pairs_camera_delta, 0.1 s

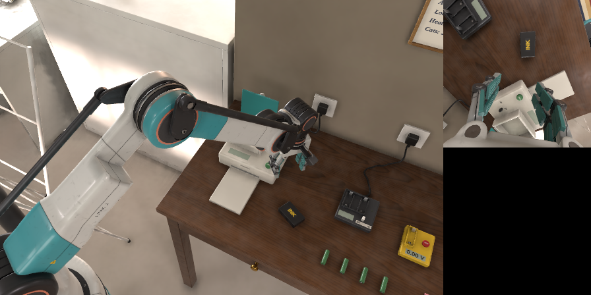R 210 58 1218, 2 57 82, -95 26 -16, 76. Camera 1932, -1 -62 -78

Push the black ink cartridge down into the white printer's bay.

position x=+12 y=+51 z=-13 rotation rx=-1.9 ry=-4.2 rz=-5.6
